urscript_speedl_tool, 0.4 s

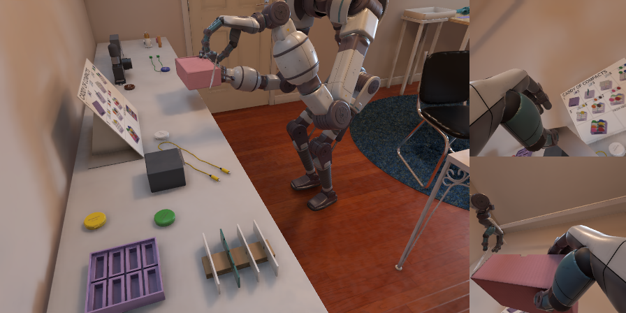R -159 479 1510, -36 -1 -93, 2 -100 0, 68, tips 22 15 153, 30 103 155, 6 104 155. L -79 296 1085, -57 77 -29, 69 64 34, 43, tips 21 -26 153, 30 -90 154, 6 -90 154. Base. Camera 1448, -1 56 83, 100 2 0

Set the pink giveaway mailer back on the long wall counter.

speedl(in_tool([0.000, 0.000, -0.002, 0.00, 0.00, 0.00]), a=5) # right
rq_move(141) # right
set_thumb([0.000, 0.000, 0.000]) # right
set_index([0.000, 0.000, 0.000]) # right
set_middle([0.000, 0.000, 0.000]) # right
speedl(in_tool([-0.001, 0.000, 0.002, -0.01, -0.01, 0.00]), a=5) # left
rq_move(163) # left
set_thumb([0.000, 0.000, 0.000]) # left
set_index([0.000, 0.000, 0.000]) # left
set_middle([0.000, 0.000, 0.000]) # left
set_base([0.017, 0.013, -0.277])
